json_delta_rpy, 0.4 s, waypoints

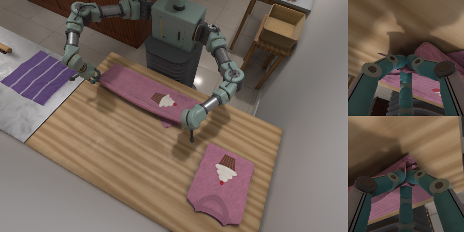R 512 -300 74, -32 1 -95, -82 -50 28, 3, tips 0 -10 147, 6 3 148, -10 5 147. L 516 342 74, -33 -1 -94, 82 -50 -28, 2, tips 0 8 147, 6 -4 147, -10 -6 147. Base. Camera 963 391 1003, -43 -15 -89, -45 89 7

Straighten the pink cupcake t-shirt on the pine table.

{"right": {"position": {"x": 34.4, "y": -0.8, "z": -26.8}, "rotation": {"roll": -0.1, "pitch": 1.1, "yaw": 0.0}, "grip": 0.20, "thumb": {"thumb_x": 0.0, "thumb_y": 24.8, "thumb_z": -15.6}, "index": {"index_x": -32.5, "index_y": -18.2, "index_z": -27.7}, "middle": {"middle_x": 29.4, "middle_y": -17.1, "middle_z": -23.7}}, "left": {"position": {"x": 34.5, "y": -0.1, "z": -26.6}, "rotation": {"roll": 0.3, "pitch": 0.7, "yaw": 0.0}, "grip": 0.18, "thumb": {"thumb_x": 0.0, "thumb_y": -23.6, "thumb_z": -15.4}, "index": {"index_x": -29.3, "index_y": 16.7, "index_z": -25.2}, "middle": {"middle_x": 28.3, "middle_y": 16.5, "middle_z": -22.8}}, "base": {"forward": -0.2, "left": 0.0, "turn_left": 0.0}}
